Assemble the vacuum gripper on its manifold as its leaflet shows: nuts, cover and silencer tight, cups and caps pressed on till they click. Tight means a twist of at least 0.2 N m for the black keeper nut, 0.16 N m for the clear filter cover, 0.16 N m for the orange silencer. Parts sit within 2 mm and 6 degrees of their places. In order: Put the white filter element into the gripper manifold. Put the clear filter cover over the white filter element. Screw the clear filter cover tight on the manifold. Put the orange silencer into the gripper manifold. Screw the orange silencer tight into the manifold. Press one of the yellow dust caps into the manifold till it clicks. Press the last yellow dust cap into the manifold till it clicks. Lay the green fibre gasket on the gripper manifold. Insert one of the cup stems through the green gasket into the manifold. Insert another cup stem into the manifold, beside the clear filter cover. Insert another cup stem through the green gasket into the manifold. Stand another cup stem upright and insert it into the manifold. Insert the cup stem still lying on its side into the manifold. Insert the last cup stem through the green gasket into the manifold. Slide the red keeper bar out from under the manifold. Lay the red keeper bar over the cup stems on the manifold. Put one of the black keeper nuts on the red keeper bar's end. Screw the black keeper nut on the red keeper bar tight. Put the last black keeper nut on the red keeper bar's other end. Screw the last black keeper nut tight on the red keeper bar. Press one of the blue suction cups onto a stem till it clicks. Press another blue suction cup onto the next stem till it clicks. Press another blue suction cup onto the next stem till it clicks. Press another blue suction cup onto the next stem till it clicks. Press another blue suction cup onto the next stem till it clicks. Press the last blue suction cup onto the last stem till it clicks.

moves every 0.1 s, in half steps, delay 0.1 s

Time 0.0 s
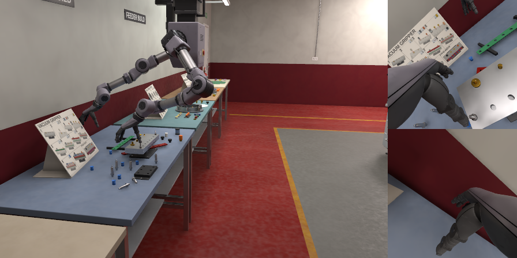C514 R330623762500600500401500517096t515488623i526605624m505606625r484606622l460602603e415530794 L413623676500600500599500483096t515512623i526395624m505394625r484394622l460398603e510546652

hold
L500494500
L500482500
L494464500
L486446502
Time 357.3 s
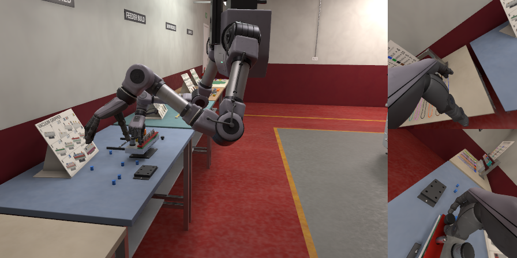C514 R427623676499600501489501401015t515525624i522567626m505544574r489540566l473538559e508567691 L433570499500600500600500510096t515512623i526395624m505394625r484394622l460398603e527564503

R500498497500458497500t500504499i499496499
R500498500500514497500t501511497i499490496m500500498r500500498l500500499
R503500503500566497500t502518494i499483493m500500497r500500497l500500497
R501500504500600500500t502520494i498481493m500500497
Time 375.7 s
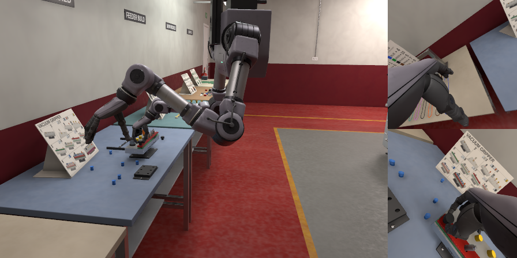C514 R427624677500600502404500473012t514529623i522565625m505545563r488543556l472540552e531575678 L433570499500600500600500510096t515512623i526395624m505394625r484394622l460398603e527563503

R497498497497376497500i500496499
R499500496496380498500
R502500496496378498500i499495499
R500498497496382498500t501501500i500499500m500499511r500498510l501498508
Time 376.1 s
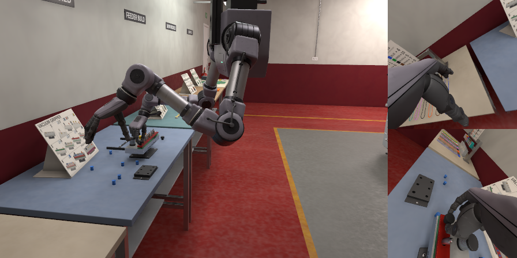C514 R426624676500600501458501409012t514529624i522566625m505545563r488543556l472540552e516569692 L433570498500600500600500510096t515512623i526395624m505394625r484394622l460398603e526563503

R500496497499400499500t502509498i500492498m500499509r500498508l501498506
R502496496499426499500t502517495i499485495m500500504r500499503l500499503
R501498499500484497500t502519494i499481493m500500497r500500497l500500498
R501498501500538497500t502519494
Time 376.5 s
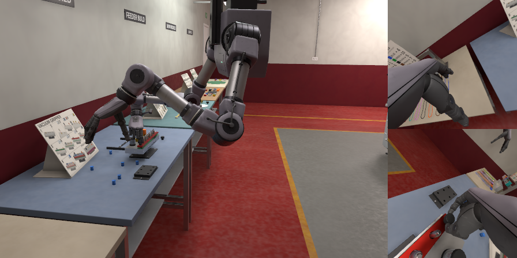C514 R426624676499600500519500402010t514530623i522565625m505544570r489541563l473538557e498565686 L432570498500600500600500510096t515512623i526395624m505394625r484394622l460398603e526564503

R501500504499582499500m500500497r500500497l500500498
R500500503500608500500m500500497r500501497l500500498
R500498503500620500500t506518495m500500497l500501498
R500498503500622503500i499482494m500500497r500501498l500501498
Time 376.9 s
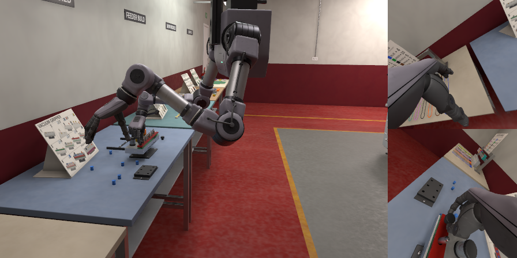C514 R427624676501600501460502409008t512531623i522565624m505544566r488541558l473538554e510568692 L433570499500600500600500510096t515512623i526395624m505394625r484394622l460398603e527563503

R500498503500622503500
R503498503500624503500
R500500503500622503500m500501499r500501499l500501498
R501500501501622504500
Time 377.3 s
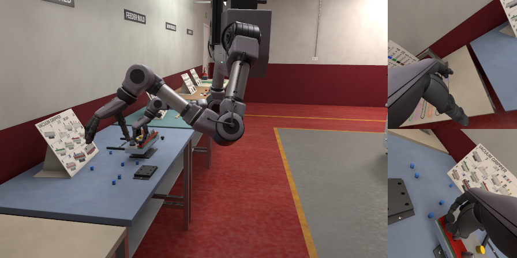C514 R427624677501600500404501471008t513531624i522565625m505544563r488542557l473539552e528573685 L433570498500600500600500510096t515512623i526395624m505394625r484394622l460398603e527563503

R501500501503622503500
R501500501503622500500
R501500501503620500500
R501500501503620500500
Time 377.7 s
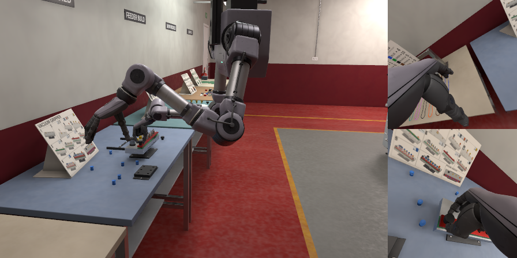C514 R428624676500600499415501553009t514530624i522564625m505545563r488543556l472540551e531577662 L433570498500600500600500510096t515512623i526395624m505394625r484394622l460398603e527563503

R503500500503620500500
R501500499503622497500
R500500500503624497500
R500500500501618499500t504515496i499487496
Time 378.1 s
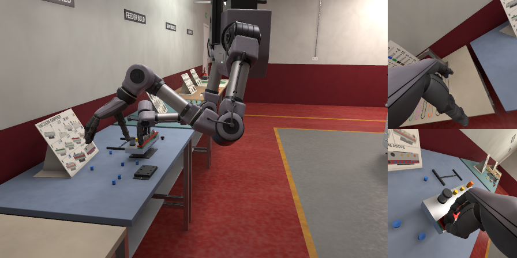C514 R428624676499600499485501599009t513530624i522564625m505545563r488543556l472540551e517575649 L433570498500600500600500510096t515512623i526395624m505394625r484394622l460398603e527564503

R501498501501600499500t502505499i500496499
R501498501502578496500t501500500i500501500
R501500501502544496500t501500500i500501500
R501500501t501500500i500502500
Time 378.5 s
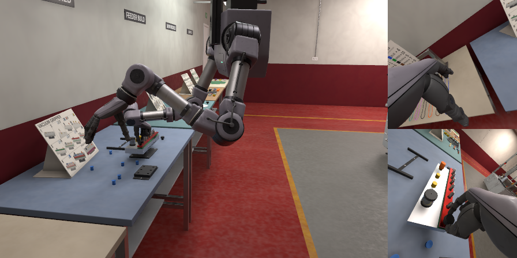C514 R428624676500600500547500588012t512528624i522564625m505545563r488543556l472540551e499570648 L433570498500600500600500510096t515512623i526395624m505394625r484394622l460398603e527563503

R501500501i500502500
R501500501500500500500t501500499i500502500
Rt501500499i500501500
Ri500499500
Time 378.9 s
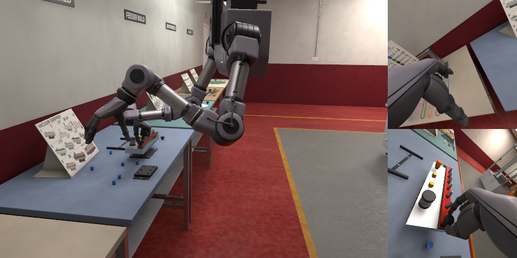C514 R428624676500600500550500587014t513526624i522566625m505545563r488543556l472540551e496569648 L433570499500600500600500510096t515512623i526395624m505394625r484394622l460398603e527563503

Rt502501500
hold
R499500501500488500500t501502500
R499500501500464500500
R501500501500436500500t501503500
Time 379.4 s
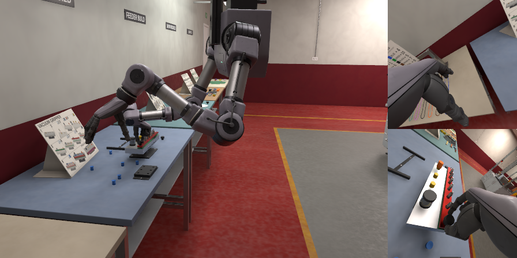C514 R428624676500600500544500590014t514526624i522565625m505545563r488543556l472540551e497569648 L432570498500600500600500510096t515512623i526395624m505394625r484394622l460398603e527563503

R503500503500412500500
R501502504500398500500
R501502504500390500500t500503499
R498500504501390501500
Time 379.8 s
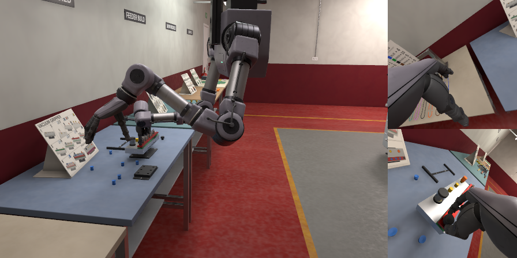C514 R428624676501600500483500599014t515527624i522565625m505545563r488543556l472540551e512574648 L433570498500600500600500510096t515512623i526395624m505394625r484394622l460398603e526563503

R498498504500388503500t499503499
R497498503499390501500
R496498501499390501500
R496500501499390501500
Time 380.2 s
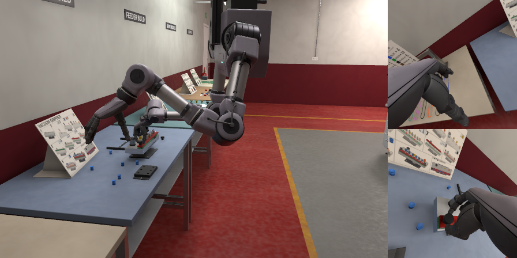C514 R428624677501600500418501557013t514528624i522566625m505545563r488543556l472540551e528577656 L433570499500600500600500510096t515512623i526395624m505394625r484394622l460398603e526563503

R497500500499392501500t499501500
R496498501499388501500
R496498498497388500500t499500500
R497498497497390500500t500499500
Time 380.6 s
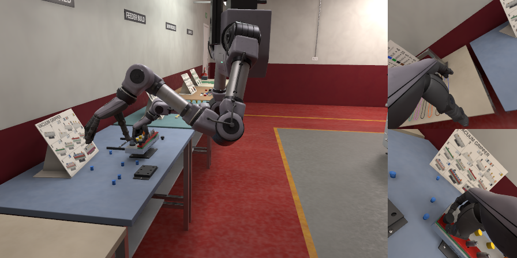C514 R427624677500600502401501484012t513528624i522566625m505545563r488543556l472540551e532576675 L433570499500600500600500510096t515512623i526395624m505394625r484394622l460398603e527563503

R497498497497388500500
R500498497496400498500t502502501i500502501m500499511r500497510l501498509
R499498499496420498500t502504501
R500498497496446498500i500501500
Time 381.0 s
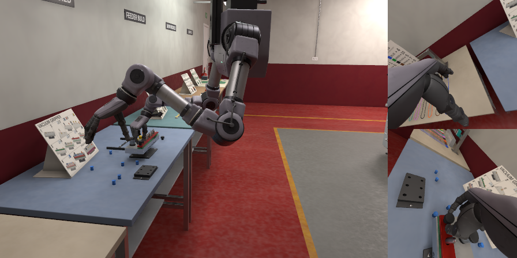C514 R427624676500600502438501422012t514529624i522568626m505543568r489540561l473538555e521570691 L433570499500600500600500510096t515512623i526395624m505394625r484394622l460398603e527563503

R499498499497474500500
Rt502514496i499485496m500500499r500501499l500500499
Rt503528488i497472489m500500497r500500497l500500497
Rt504530487i498471488
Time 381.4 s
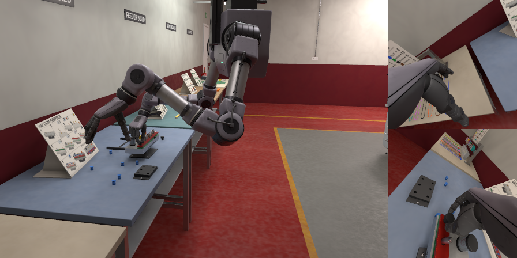C514 R427624676499600500452500412009t515531625i522566625m505544573r489540565l473538559e516568693 L433570499500600500600500510096t515512623i526395624m505394625r484394622l460398603e527563503

Rt503521492i498480493m500500497r500500497l500500497
R499498499500504500500t504517495i499484495m500500497r500500497
R500498500500520500500m500500497l500500498
R500500500500540500500m500500497r500500497l500500498
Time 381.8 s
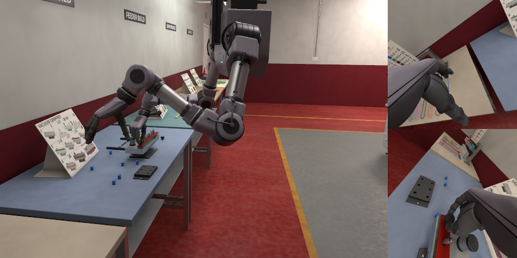C514 R427624676500600500451500413008t513532624i522565625m505544569r489540562l473538556e516569693 L433570499500600500600500510096t515512623i526395624m505394625r484394622l460398603e527563503

R500500503500566500500
R500500503500584500500t505518494m500500497r500501497l500501498
R501500501500584500500m500500497l500501498
R501500501501572501500t504521492i498480492r500501498
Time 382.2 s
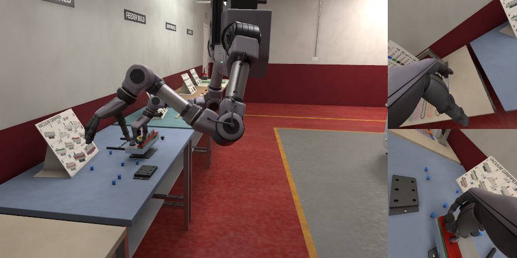C514 R427624676500600500415500447008t514531624i522565625m505544566r488541558l473538553e525571690 L433570498500600500600500510096t515512623i526395624m505394625r484394622l460398603e527563503

R499500501501562501500t505525490i498477490m500501498r500501498l500501499
R500500500501552501500t504521492i498480492m500501498l500501499
R500498503500548500500t505520493i499483494r500501499
R500498503501546499500t505524491i498480492r500501499l500501499
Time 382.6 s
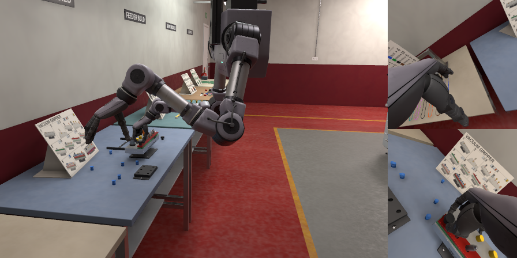C514 R427624676500600500401500486009t513531624i522564625m505545563r488542556l472539552e531575679 L433570498500600500600500510096t515512623i526395624m505394625r484394622l460398603e527563503

R500498503503546500500t505520493i498483494
R499498501503548500500t505518494i499485495
R500498503501548501500t505522492i498481493
R500498503500548500500t505518494i499484494
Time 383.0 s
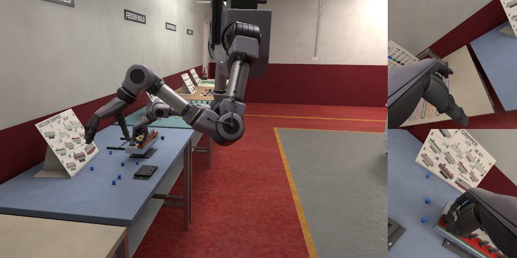C514 R427624677500600500402500520009t514531624i522564625m505545562r488543555l472540551e532577669 L433570498500600500600500510096t515512623i526395624m505394625r484394622l460398603e527563503

R500500503500546500500t504522492i498481493
R500498503501548499500t504524491i498479492
R501498501501548499500t505528489i498476490
R501498501503548500500t506531487i498473488
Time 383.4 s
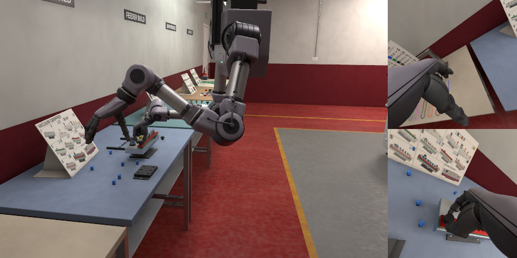C514 R428624676500600499414500552009t514531624i522564625m505545562r488543555l472540551e531577661 L433570498500600500600500510096t515512623i526395624m505394625r484394622l460398603e527563503

R500498503503546500500t507533485i498471486
R500498503501548499500t507536483i497468484
R500498503500548500500t508537482i497467483
R501498504500548500500i497467482
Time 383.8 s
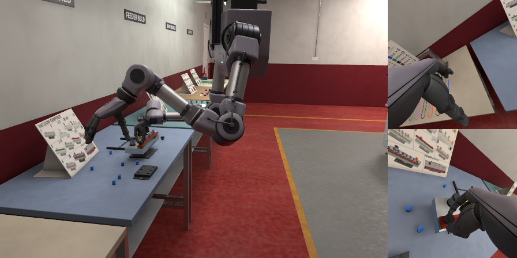C514 R428624676500600500433500574008t512531624i522563625m505545562r488543555l472540551e526577654 L433570498500600500600500510096t515512623i526395624m505394625r484394622l460398603e527563503

R503498503501548499500
R503498503501546499500
R503498503501548499500t511537482
R504498504499548499500
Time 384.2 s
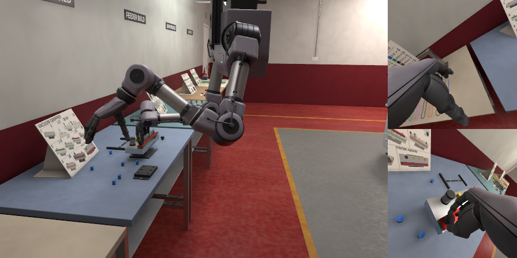C514 R428624676499600500461500592007t510532624i522563625m505545562r488543555l472540551e520576649 L432570498500600500600500510096t515512623i526395624m505394625r484394622l460398603e527563503

R503498503499548499500
R503498503500548497500
R503498503501548499500t513537481
R506498503501546499500
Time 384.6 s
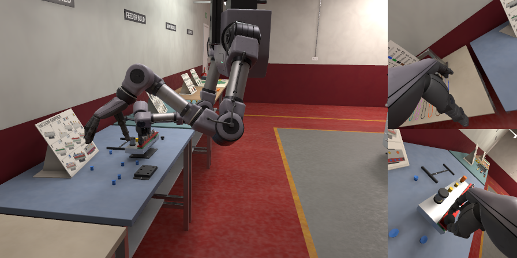C514 R428624676499600500498500600007t510532624i522563625m505545562r488543555l472540551e512574647 L432570498500600500600500510096t515512623i526395624m505394625r484394622l460398603e527563503

R506498503500530497500
hold
Rt515537482
hold
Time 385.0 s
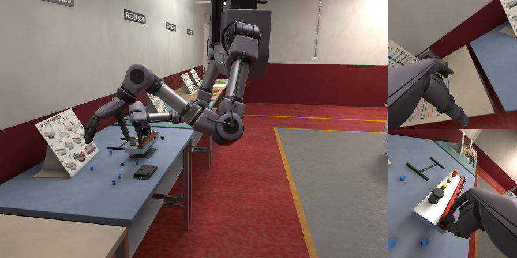C514 R428624676500600501515499599007t511532624i522563625m505545562r488543555l472540551e506573647 L433570498500600500600500510096t515512623i526395624m505394625r484394622l460398603e526563503

Rt510529488i498475488
Rt503510497i499491497
R498496504t499500500i500501500
Rt499500500
Rt500501500i500501500
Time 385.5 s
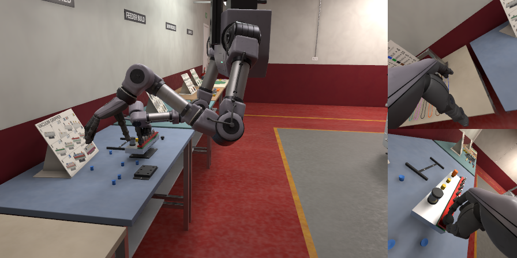C514 R428624676500600501515499599011t511529624i522563625m505545562r488543555l472540551e506573647 L433570498500600500600500510096t515512623i526395624m505394625r484394622l460398603e527563503

Rt501501499i500501500
R500500500t501499499i500503500
Rt501498499i500504500
Ri500502500
Ri500499500
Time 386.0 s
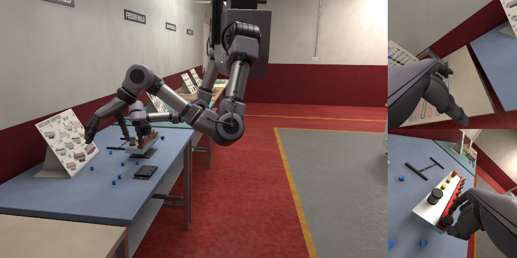C514 R428623676500600500515500599014t510526624i522566625m505545562r488543555l472540551e506573647 L433570499500600500600500510096t515512623i526395624m505394625r484394622l460398603e527563503

hold
R501500499i500498500
hold
Rm500500501r500500501l500500501
Rt502498501i500501501m500499505r500499505l500499504
Rt503499501i500502501m500500507
